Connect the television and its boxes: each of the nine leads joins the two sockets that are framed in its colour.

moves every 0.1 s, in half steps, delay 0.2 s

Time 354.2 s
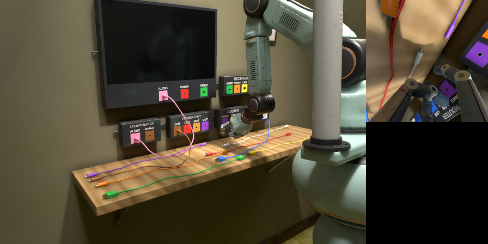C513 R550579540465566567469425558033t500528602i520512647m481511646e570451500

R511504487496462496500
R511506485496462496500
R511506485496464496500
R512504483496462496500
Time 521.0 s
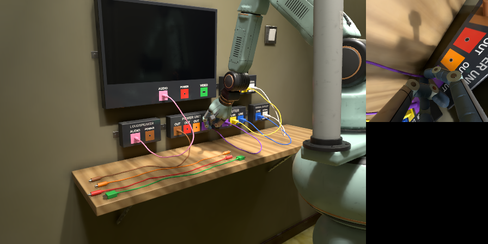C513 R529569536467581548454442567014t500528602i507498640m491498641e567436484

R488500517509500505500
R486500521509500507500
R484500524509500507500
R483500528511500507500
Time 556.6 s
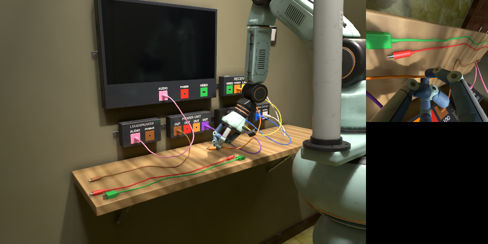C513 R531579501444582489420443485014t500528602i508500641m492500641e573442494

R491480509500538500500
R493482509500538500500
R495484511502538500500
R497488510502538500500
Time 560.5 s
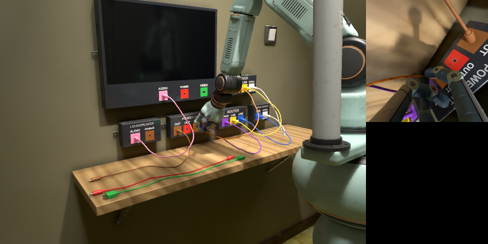C513 R520570529467581549455441567014t500528602i508499641m492499641e561437480

R498492502
R498492502
R498494502
R498496500
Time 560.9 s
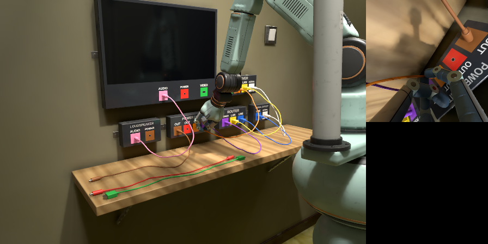C513 R520569529467581548455441567014t500528602i508498641m492498641e562437480

R498498500
R496500500
R500502502
R505502506
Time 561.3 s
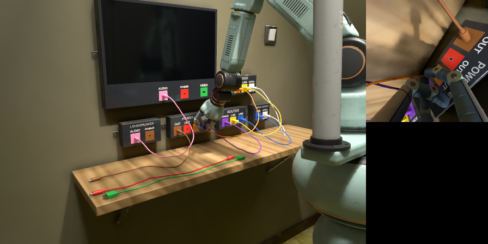C513 R520568529467581548455441567014t500528602i508498641m492499641e562436479

R503502506
R496500504
R494500503
R496502504
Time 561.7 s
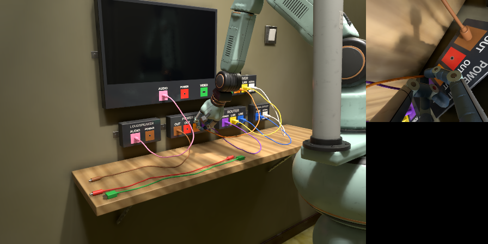C513 R520568530467581548455441567014t500528602i508497640m492499641e562436479

R496502504
hold
hold
hold
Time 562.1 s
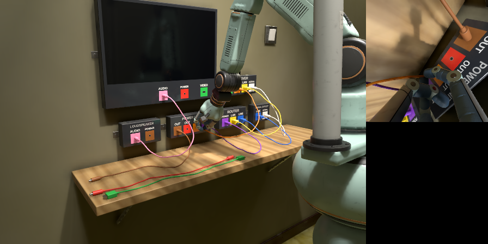C513 R520568530467581548455441567014t500528602i508497640m492498641e562437480

hold
R493500511504502504500
R485500516509502505500
R482500520509500507500
R482498524509500507500
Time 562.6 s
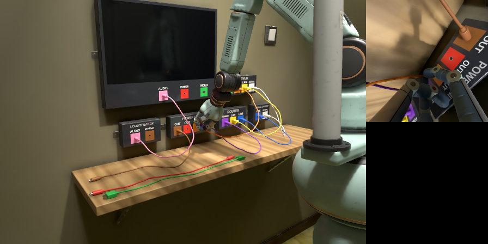C513 R519568530467580550456440567014t500528602i508496640m492497641e562437480

R481498528511500507500
R479500530511500507500
R477502532511500507500
R477502534511500507500
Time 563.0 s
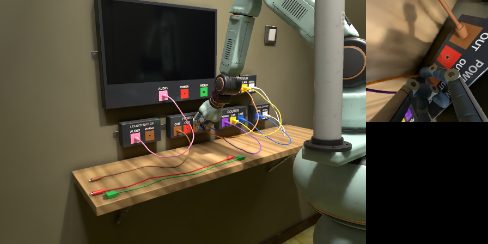C513 R517568533464576554458435563020t500528602i507489636m492490638e560439481

R477502532
R481504528504500504500
R489504515
R500506500
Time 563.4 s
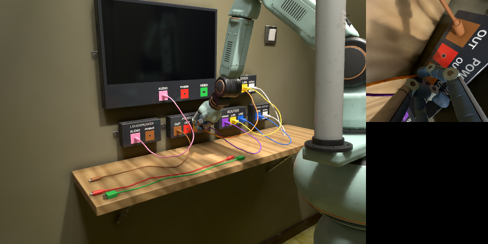C513 R516567534462572558460431560026t500528602i507484633m492484634e559440481

R509506487
R514506481
R511504485i482505492m519504492
Ri481499488m519498488
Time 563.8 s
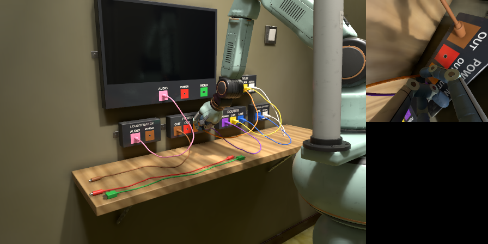C513 R518568532461571558461430559018t500528602i508491637m492492639e559440481

Ri480497487m520496487
hold
Ri504503501m496504501
Ri510506499m490506499
Ri510506499m490506499
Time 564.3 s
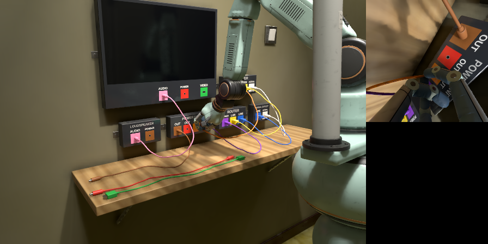C513 R519568531461571559461429559014t500528602i508497640m492498642e559440481

Ri510506498m489506498
Ri513510504m488510504
Ri508509506m492508505
Ri503507506m497506505
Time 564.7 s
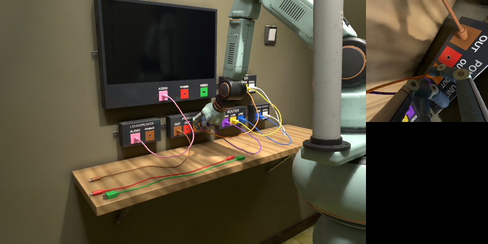C513 R519568530461571559461429559026t500528602i517503639m483504640e559440481

Ri499504504
hold
Rm501501501
hold
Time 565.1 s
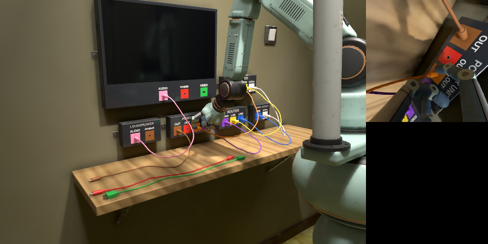C513 R519568530461571559461429559039t500528602i524513646m476512646e559440481

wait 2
R514490481500502500500
R528480461500508500500
R537476448500518500500
R543480443498528498500
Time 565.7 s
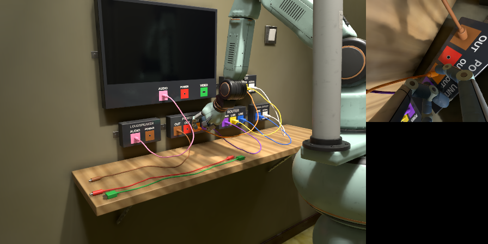C513 R520568528461571559461429559039t500528602i523513647m477513647e559439480

R539486452498534498500
R532494463498536498500
R527502469498536498500
R525508471498536498500
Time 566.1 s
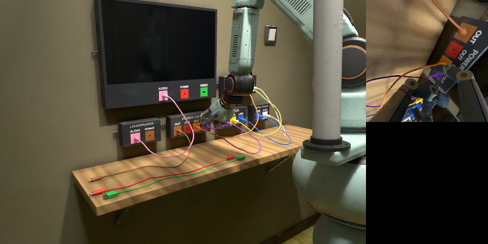C513 R529563517473571564473430566038t500528602i523513647m477513647e559433471

R525514473496536498500
R525516473496536498500
R525522471496536500500
R525526469496536500500
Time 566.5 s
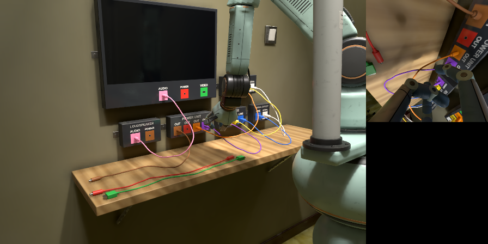C513 R535565511491573568491432572039t500528602i523513647m477513647e554434465

R525530469496536498500
R525532469496536498500
R525532473496534500500
R524530476496534502500
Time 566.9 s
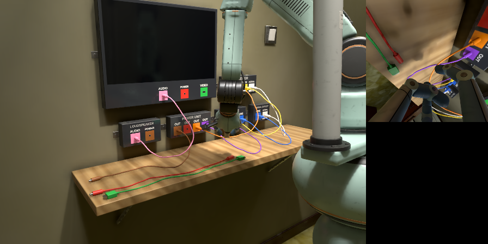C513 R542570504509575565511434574038t500528602i523513647m477513647e548438462

R520526478496536502500
R518520480496536500500
R517512484496534500500
R515506488498534500500
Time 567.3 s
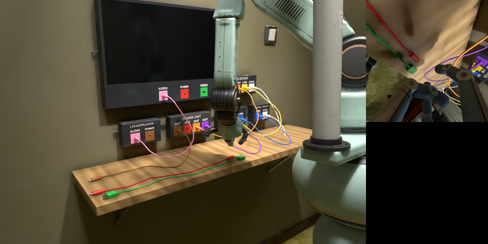C513 R547577499525577559532436570039t500528602i523513647m477513647e542443461

R512500495498534500500
R508498499500536500500
R504500502500536500500
R502508502500534500500
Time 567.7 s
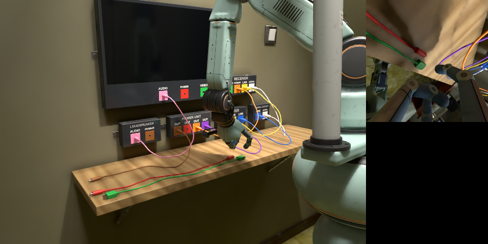C513 R551579496539578549549438561038t500528602i523513647m477513647e542445463

R502524504500524500500
R502536504500514498500
R500526502
R500508500500502500500
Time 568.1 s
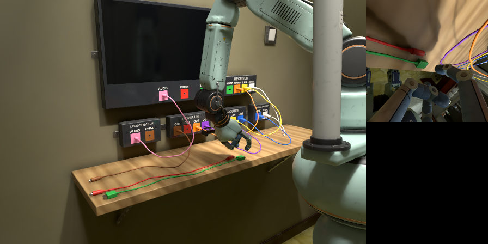C513 R552581496549578538562437547039t500528602i523513647m477513647e541448466

R500500500
hold
hold
R498502502500502500500
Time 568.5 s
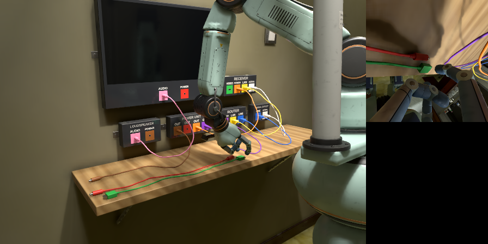C513 R552584496551578537563437545039t500528602i523513647m477513647e539451468

R500506502500506500500
R500508502500508500500
R500510502500506500500
R500510500
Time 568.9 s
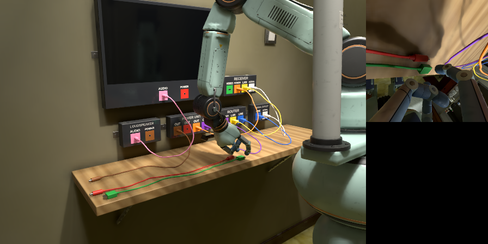C513 R552585496552578536564437544038t500528602i523513647m477513647e539452468

R500510500
R500510500
R500510500
R500510500
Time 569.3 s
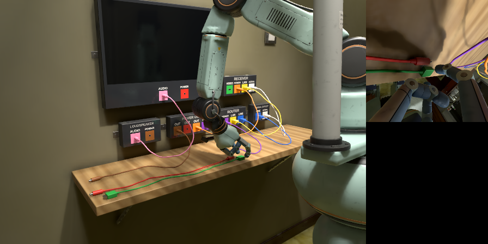C513 R552587496553578534565437542039t500528602i523513647m477513647e538454469

R500510500
R500508500
R500508500
R500510500
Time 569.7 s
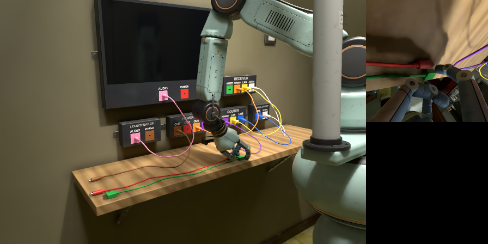C513 R552589496553578534565437542038t500528602i523513647m477513647e537456470

R500510500
R502498500m501498500
R502498502i500497500m501496500
Ri500497500
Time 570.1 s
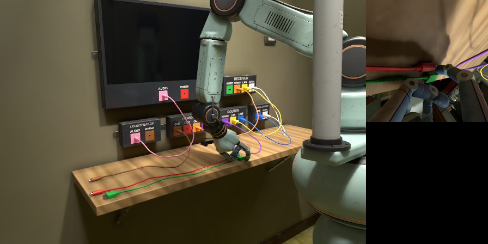C513 R551590496553578534565437542040t500528602i523515646m477515646e536457470

Ri500499500m500499500
hold
Ri499500500
R500500500m499500500
hold
R498498498
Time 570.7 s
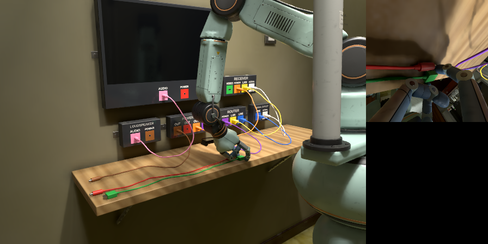C513 R552590496553578534565437542038t500528602i523513647m477513647e536457470

R493498495
R491500495
Ri501500500
hold
Rm501500500
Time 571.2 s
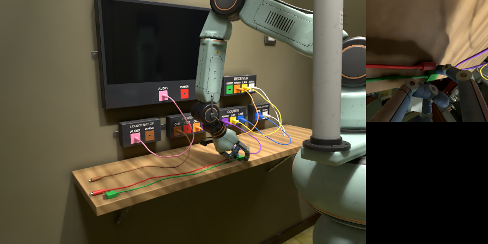C513 R551590496553578534565437542038t500528602i522513647m477513647e536457469

R498500500
R494498499
R494498497
R496500498
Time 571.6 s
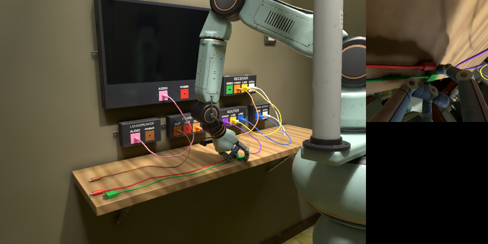C513 R550590496553578534565437542038t500528602i523513647m477513647e536457469

hold
hold
hold
hold
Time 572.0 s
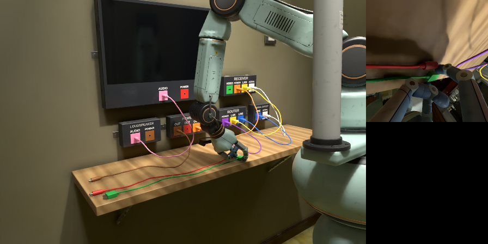C513 R549590495553578534565437542038t500528602i523513647m477513647e536457469

Ri488493500m512493500
Ri485491497m515491497
Ri484491496m516491496
Ri482489492m518488492
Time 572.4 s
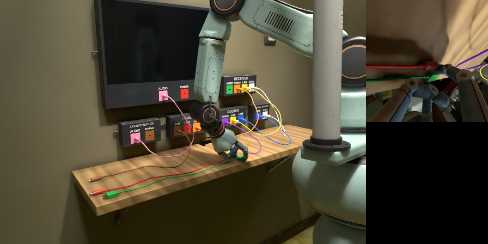C513 R549590495553578534565437542036t500528602i522512647m479512647e536457469

Ri480488489m519488489
Rm520488488
Ri480490489
Ri480491489m519491489
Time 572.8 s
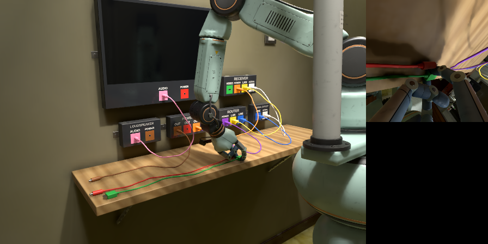C513 R550589495553577534565437542026t500528602i516508647m485508647e536456468

hold
hold
R505482508498496502500
R514456517498490502500
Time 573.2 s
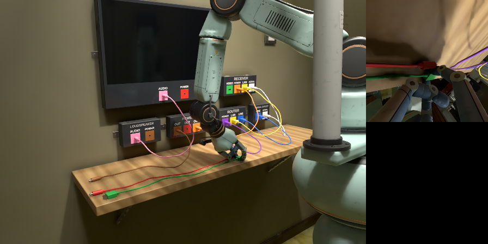C513 R550589495553577534565437542025t500528602i516507647m485506647e536456468

R525440530500480500500
R530436543502470500500
R529442549500466498500
R525452552500466498500
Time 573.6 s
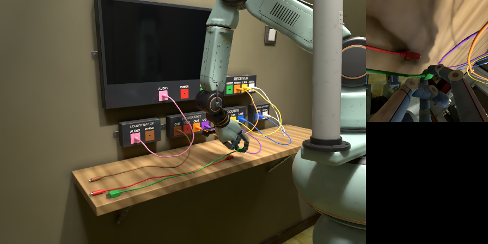C513 R554579501548578540560437549023t500528602i515501646m485501645e542448469

R525456554502464498500
R526458556502464500500
R526458558502464500500
R528458560502464498500
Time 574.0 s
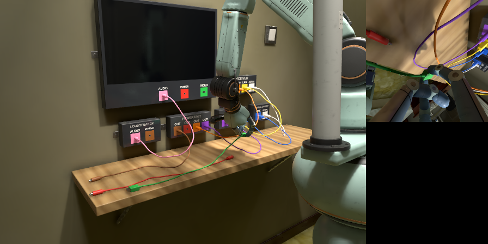C513 R559568512537577552544437564023t500528602i515501646m485501645e553437470

R526458560504464498500
R524458558504464500500
R521460552502464500500
R521460548502464500500
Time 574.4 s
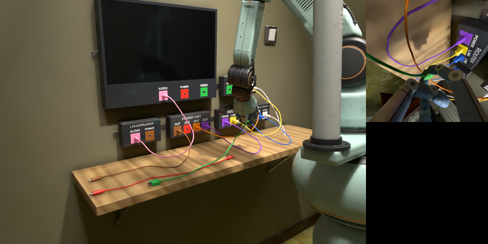C513 R565559526522576561525435572023t500528602i515501646m485501645e567429472

R518462542502466500500
R514464535500464500500
R511466529500464502500
R508468521500464502500
